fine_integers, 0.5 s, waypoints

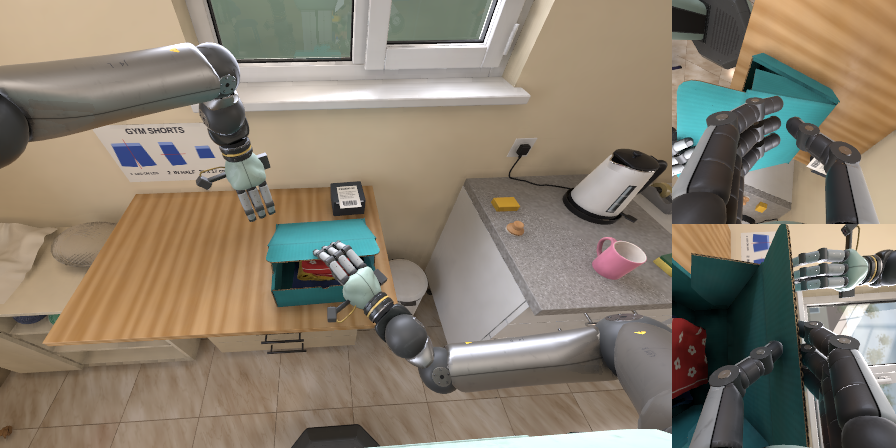R 499 -8 257, 80 60 7, -7 -2 100, 0, tips 0 -10 144, 23 12 148, 0 7 147, -23 3 145. L 606 149 298, -9 -9 -99, 92 39 -12, 5, tips 0 12 144, 23 -10 146, 0 -11 146, -23 -10 146. Base. Camera 134 -5 769, 66 -4 -75, -6 -100 0
49858,-844,25700,7770,16039,16871,0,0,-1003,14424,2303,1229,14844,0,655,14698,-2303,255,14461,60600,14850,29849,-17159,-25923,1966,469,0,1155,14417,2303,-1016,14609,0,-1084,14636,-2303,-1015,14606,0,0,0

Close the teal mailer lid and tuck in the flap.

50674,-1077,24349,6282,14959,16915,0,0,-213,14024,2303,-168,14294,0,-38,14405,-2303,184,14431,62326,8563,29697,-19529,-23258,1413,0,0,499,14162,2303,-655,14500,0,-700,14494,-2303,-653,14499,-11,-5,-1
